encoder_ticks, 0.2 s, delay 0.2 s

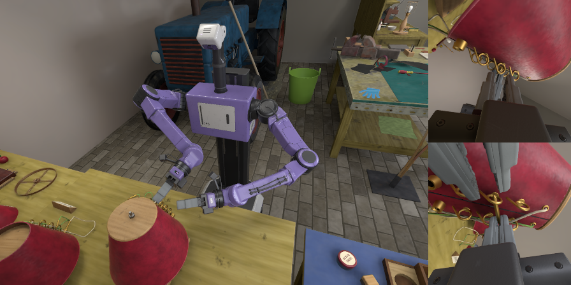R joints 123 3 54 94 -102 -93 25, 642 -28 184, 91 -28 -31, 41 42 81, 5. L joints 56 48 112 99 16 -13 10, 621 48 156, 56 -82 10, 51 44 74, 17. Torso joints 646. Base. Camera 990 383 787, -72 -34 -61, -37 92 -8
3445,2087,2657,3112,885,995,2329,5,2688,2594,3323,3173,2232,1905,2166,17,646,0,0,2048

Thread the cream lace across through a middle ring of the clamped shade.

3428,2113,2676,3116,836,1076,2268,0,2710,2548,3308,3127,2227,1910,2167,17,646,0,0,2048
